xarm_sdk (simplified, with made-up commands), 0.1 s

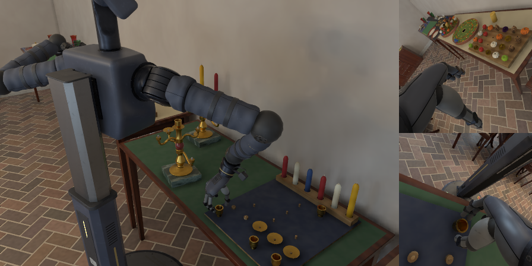R 231 -317 57, 15 -9 -98, -85 49 -17, 41, tips 16 18 125, 24 75 125, 6 75 125, -10 40 66, -21 39 59. L 200 579 423, 0 0 -100, -62 -78 0, 96, tips 15 12 123, 21 -106 124, 4 -106 125, -13 -107 122, -28 -104 102. Camera -570 -929 889, 67 59 -45, 65 -76 -3
right.set_servo_cartesian([230.7, -317.1, 57.1, -170.0, -0.1, -120.0])
right.set_gripper_position(364)
right.move_thumb(15.6, 18.4, 124.7)
right.move_index(24.1, 74.5, 125.4)
right.move_middle(6.1, 74.5, 125.5)
right.move_ring(-9.7, 39.7, 66.5)
right.move_little(-20.9, 39.1, 59.2)
left.set_servo_cartesian([200.0, 579.0, 423.3, -180.0, -0.1, -38.6])
left.set_gripper_position(850)
left.move_thumb(15.1, 12.0, 123.1)
left.move_index(21.1, -105.7, 124.2)
left.move_middle(4.0, -106.2, 125.3)
left.move_ring(-12.5, -106.9, 121.6)
left.move_little(-28.1, -104.4, 102.2)

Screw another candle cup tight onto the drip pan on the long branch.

right.set_servo_cartesian([230.8, -317.1, 45.1, -169.9, -0.1, -120.0])
right.set_gripper_position(295)
right.move_thumb(14.6, 22.4, 124.7)
right.move_index(24.1, 69.5, 125.4)
right.move_middle(6.1, 69.5, 125.5)
right.move_little(-21.6, 39.2, 58.8)
left.set_servo_cartesian([199.9, 579.0, 423.3, -179.9, -0.1, -38.5])
